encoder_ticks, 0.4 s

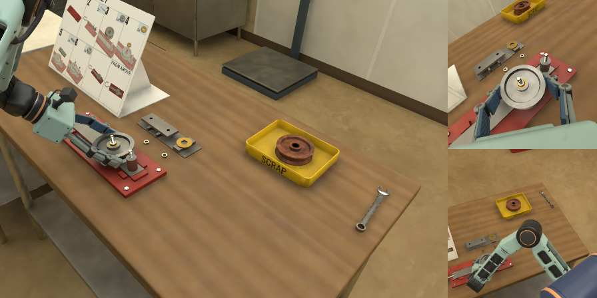R joints -21 50 43 113 -90 77 -31, 466 266 40, 64 -36 -68, -50 -87 -1, 96. Torso joints 376. Base. Camera 129 -385 619, 58 51 -63, 69 -72 6
1808,2612,2533,3330,1020,2920,1697,96,376,0,0,2048

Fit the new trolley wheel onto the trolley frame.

1807,2608,2533,3332,1023,2920,1695,86,376,0,0,2048
